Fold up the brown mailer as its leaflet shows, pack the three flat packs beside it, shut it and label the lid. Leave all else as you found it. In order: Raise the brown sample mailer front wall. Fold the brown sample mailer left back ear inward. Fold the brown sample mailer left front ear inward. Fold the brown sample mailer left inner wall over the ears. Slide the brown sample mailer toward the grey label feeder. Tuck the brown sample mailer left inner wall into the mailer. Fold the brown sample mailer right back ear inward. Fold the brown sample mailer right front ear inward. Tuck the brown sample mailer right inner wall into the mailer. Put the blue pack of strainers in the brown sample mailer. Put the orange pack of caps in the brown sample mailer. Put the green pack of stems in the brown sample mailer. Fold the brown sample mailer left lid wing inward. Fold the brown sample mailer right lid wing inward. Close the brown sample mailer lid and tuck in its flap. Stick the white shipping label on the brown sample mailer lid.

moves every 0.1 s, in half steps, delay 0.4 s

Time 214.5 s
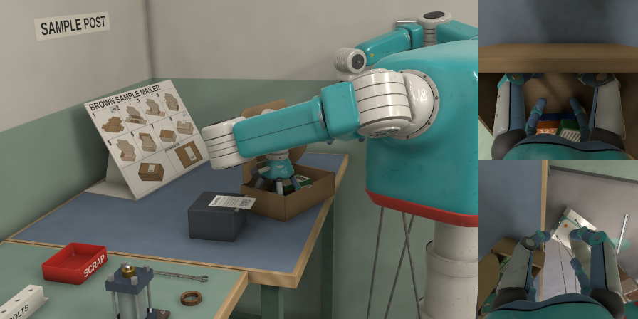C517 R577601627505600500555497417059t500469629i535500623m500541622r419500620e640530653 L520631581500600500400500495062t500538623i538500623m500463623r463500623e491570516

Rt500472483i519500495 Lt500500499r490500502
Rt500477483i519500494
R498500503t500488489i519500493
R497500505t500496496i515500494
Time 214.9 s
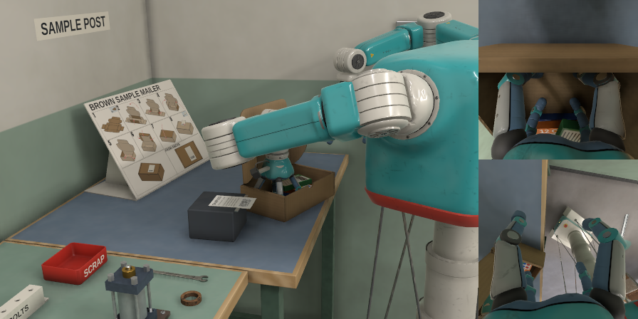C517 R577601627505600500555497417113t500428623i556500624m500554623r418500620e640530653 L520631581500600500400500495062t500538623i538500623m500463623r463500623e491570516

R497500505i511500495
R498500503t500501500i509500495
Ri508500496 Lr489500501
Ri506500497
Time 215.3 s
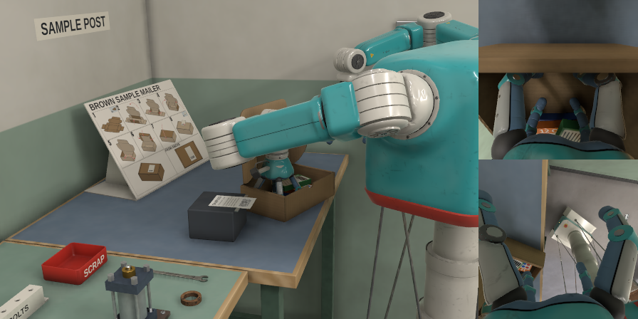C517 R577601628505600500555497417126t500402606i578500617m500554623r418500620e640530653 L520631581500600500400500495062t500538623i538500623m500463623r463500623e491570516

R487488491506488502500i506500497 L501522496t500496501i494500501m500503501r502500501
R459456467519460508500i505500497 L503510495i495500500m500505500r504500500
R434430448530434513500i505500496e434450472 L506500495503500502500t500496501r505500500
R425418436533424515500i504500497e428442463 L509494494514500505500t500495500i494500500m500506500r506500500
